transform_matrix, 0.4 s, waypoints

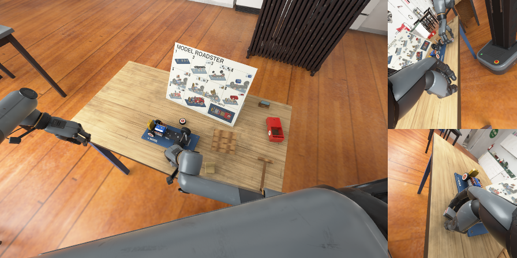R 405 12 20, 0 1 -100, 90 43 0, 33, tips 17 21 124, 26 70 125, 6 72 125, -13 40 67. L 548 387 104, -1 1 -100, 17 98 1, 11, tips 17 -41 123, 25 -68 125, 6 -68 125, -14 -43 56. Base. Head -13 58. Camera 118 -15 735, 52 -12 -85, -22 -98 0
right matrix: -0.429 0.903 -0.003 0.405 0.903 0.429 0.009 0.012 0.010 0.001 -1.000 0.020; gripper: 0.033; thumb: 0.017 0.021 0.124; index: 0.026 0.070 0.125; middle: 0.006 0.072 0.125; ring: -0.013 0.040 0.067
left matrix: -0.985 0.173 -0.006 0.548 0.173 0.985 0.006 0.387 0.007 0.005 -1.000 0.104; gripper: 0.011; thumb: 0.017 -0.041 0.123; index: 0.025 -0.068 0.125; middle: 0.006 -0.068 0.125; ring: -0.014 -0.043 0.056
base: 0.000 0.000 0.000
head: -0.219 1.007

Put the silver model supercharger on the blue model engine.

right matrix: -0.437 0.899 -0.012 0.404 0.899 0.437 0.003 0.012 0.008 -0.009 -1.000 0.018; gripper: 0.018; thumb: 0.017 0.028 0.124; index: 0.024 0.059 0.125; middle: 0.006 0.064 0.125; ring: -0.013 0.040 0.066
left matrix: -0.984 0.176 -0.004 0.548 0.176 0.984 0.008 0.387 0.005 0.007 -1.000 0.104; index: 0.026 -0.067 0.125; ring: -0.013 -0.042 0.056
head: -0.216 1.006
